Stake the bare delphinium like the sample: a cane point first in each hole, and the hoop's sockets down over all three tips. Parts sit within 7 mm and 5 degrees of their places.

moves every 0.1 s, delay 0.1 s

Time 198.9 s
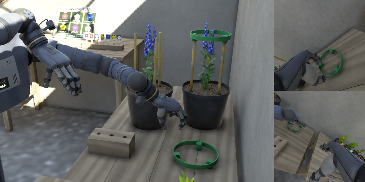C521 R443583466500600500592500462096t515488623i521606624m504606625r487607622l472604602e386548403 L534641504514599506401514506042t515482624i524425626m506425625r490460566l479461560e468603574

L511528489495487509500m500499500e498505469
L508524491496489508500
L504514496498493505500m500501500
Lr501500500
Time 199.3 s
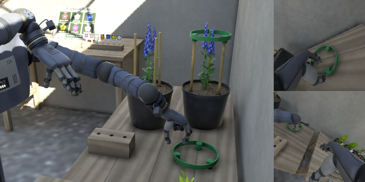C521 R443583466500600500592500461096t515488623i521606624m504606625r487607622l472604602e386548403 L538651500501600501401501488042t515482624i524425626m506424625r490460566l479461560e467605564

hold
hold
L500510500
L500520500500501499500t500496500i500505500m500504500
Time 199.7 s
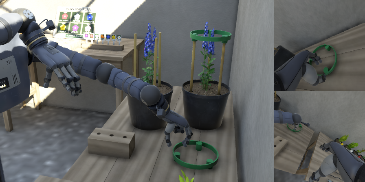C521 R443583466500600500592500462096t515488623i521606624m504606625r487607622l472604602e386548402 L538653500500600500401500486042t515482624i524425626m506425625r491460566l479461560e466605563

L500524500t500495500m500505500
L500520500i500506500m500505500
L500515500t500496500i500506500m500505500
L500511500t500496500i500506500m500505500
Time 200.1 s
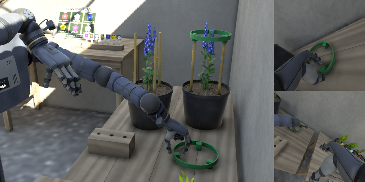C521 R443583466500600500592500462096t515488623i521606624m504606625r487607622l472604602e386548402 L538662500500600500401500487032t515477624i524431626m506430625r491460566l479461560e465609562

L500506501t500496500i500506500m500505500
L500503500t500495500i500506500m500505500
L500501500t499495500i500506500m500505500
Lt499500500i500502500m500505500
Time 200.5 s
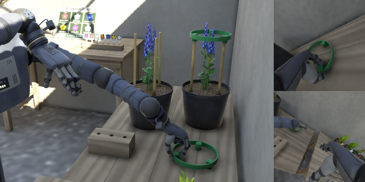C521 R443583466500600500592500462096t515488623i521606624m504606625r487607622l472604602e386548402 L538665500500600500401500487022t515473625i524437626m506436626r491460566l479461560e464610561

Lt500492498i499504498m500503498l500500499
Lt502484495i498507497m500506496r500500497l500500497
Lt503476492i498510496m499509495
Lt502478493l501500497
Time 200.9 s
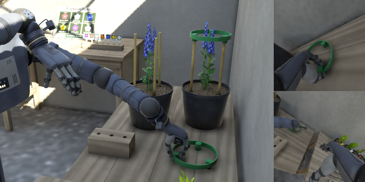C521 R443583466500600500592500462096t515488623i521606624m504606625r487607622l472604602e386548402 L538665500500600500401500487020t515473624i524439625m507437625r491460565l479461559e464610561

L500492500m499510496r499500497l501500497
L500479500500501500500
L500463500499502500500i498510497m500511496r500500497l500500498e507484509
L500451501499503500500r500499497l500500498e509479510
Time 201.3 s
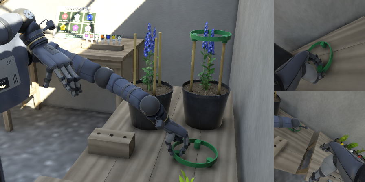C521 R443583466500600500592500462096t515488623i521606624m504606625r487607622l472604602e386548402 L538661500500600500401500487018t515471624i524439625m506437625r490460561l479461555e465609562

L500446500500503500500e508476508
L500445500500503500500
L499445500501503500500i498511496r500499498l500499498
L499445501501503499500
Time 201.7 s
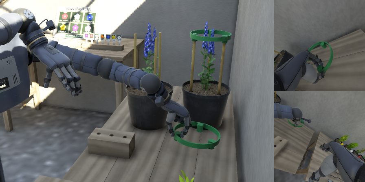C521 R443583466500600500592500462096t515488623i521606624m504606625r487607622l472604602e386548402 L538639500501600499400500492018t515471624i524439625m506437625r490459559l479461553e469599566

L500445500500503499500
L500445500500503500500r499499499l500499499
L499445500500503500500
L498445503500503500500e502471499
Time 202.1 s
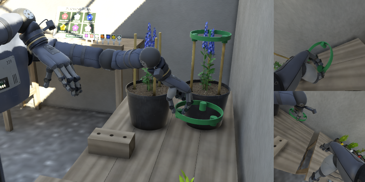C521 R443583466500600500592500462096t515488623i521606624m504606625r487607622l472604602e386548402 L538615500501600500400501496018t515471624i524439625m506437625r490458557l478460551e470589565

L497446507500503500500e502470503
L495446511500504499500e501471505
L493448515500504499500e500473509
L491450519500503500500e498477513
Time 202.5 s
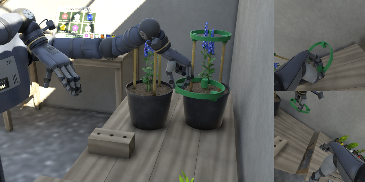C521 R443583466500600500592500462096t515488623i521606624m504606625r487607622l472604602e386548403 L537592503502600500400502501018t515471624i524439625m506437625r490458557l478459551e471576566

L488452524500503500500
L486455528500504500500
L485458532500504499500
L484462535500503499500
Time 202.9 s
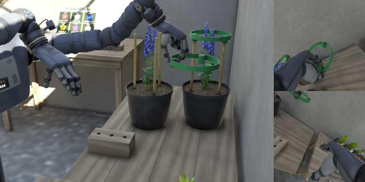C521 R443583466500600500592500462096t515488623i521606624m504606625r487607622l472604602e386548402 L532571512502600499400502506018t515471624i524439625m506437625r490458557l478459551e471567572

L482465538500503500500
L481467539500503500500e494486528
L480468540500504500500e490481534
L480469541501504500500e484476540
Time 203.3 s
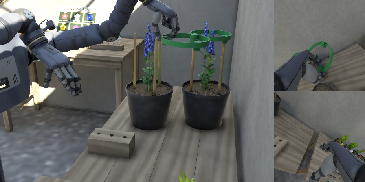C521 R443583466500600500592500462096t515488623i521606624m504606625r487607622l472604602e386548402 L524556528503600499401503511018t515471624i524439625m506437625r490458557l478459551e469561584

L480471543500503500500e481475541
L479474544500504500500e479479540
L477479545500504500500e478486540
L476485546500503500500e478492538
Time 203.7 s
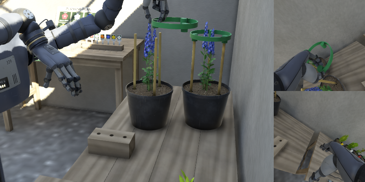C521 R443583466500600500592500462096t515488623i521606624m504606625r487607622l472604602e386548402 L515542549503600499402504518018t515471624i524439625m506437625r490458557l478459551e459551606

L476490547500503500500e476498539
L475494548500503500500e476504538
L474497548500503500500e477509535
L475499548500504500500
